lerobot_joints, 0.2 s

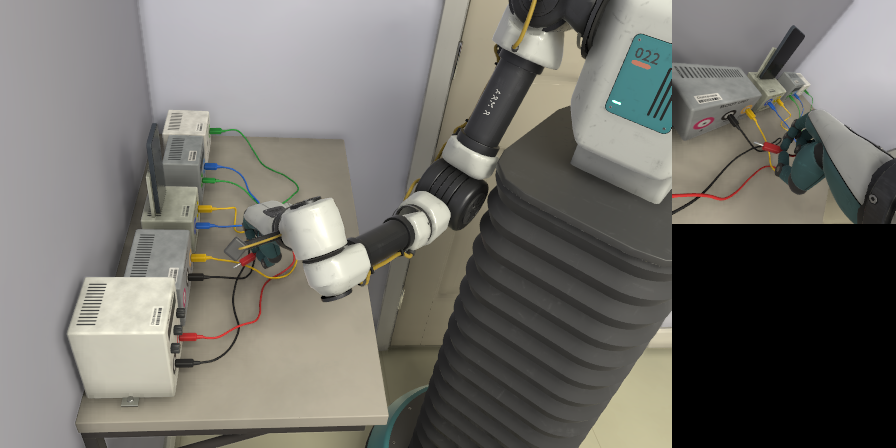R joints 14 4 87 -46 -111 94, 380 -392 100, -6 -20 -98, -32 -93 21, 0, tips 17 37 107, 20 52 108, 6 45 65, -10 42 57, -22 41 52. Torso joints 457. Base. Camera 867 131 786, -60 -46 -65, -66 74 9
{"j1.pos": 13.6, "j2.pos": 4.3, "j3.pos": 87.3, "j4.pos": -45.9, "j5.pos": -111.1, "j6.pos": 94.1, "grip.pos": 0, "thumb_x.pos": 16.7, "thumb_y.pos": 37.3, "thumb_z.pos": 106.9, "index_x.pos": 19.8, "index_y.pos": 51.8, "index_z.pos": 108.3, "middle_x.pos": 6.5, "middle_y.pos": 44.5, "middle_z.pos": 64.7, "ring_x.pos": -10.3, "ring_y.pos": 42.1, "ring_z.pos": 57.4, "little_x.pos": -21.8, "little_y.pos": 41.5, "little_z.pos": 52.4, "t1.pos": 456.8, "forward.pos": 0.0, "left.pos": 0.0, "turn_left.pos": 0.0}

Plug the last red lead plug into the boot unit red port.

{"j1.pos": 16.5, "j2.pos": 2.7, "j3.pos": 81.3, "j4.pos": -45.4, "j5.pos": -110.8, "j6.pos": 105.9, "grip.pos": 0, "thumb_x.pos": 17.7, "thumb_y.pos": 42.3, "thumb_z.pos": 104.8, "index_x.pos": 19.6, "index_y.pos": 47.7, "index_z.pos": 106.2, "middle_x.pos": 6.5, "middle_y.pos": 45.3, "middle_z.pos": 62.9, "ring_x.pos": -9.9, "ring_y.pos": 42.9, "ring_z.pos": 56.8, "little_x.pos": -21.5, "little_y.pos": 41.7, "little_z.pos": 51.5, "t1.pos": 456.8, "forward.pos": 0.0, "left.pos": 0.0, "turn_left.pos": 0.0}
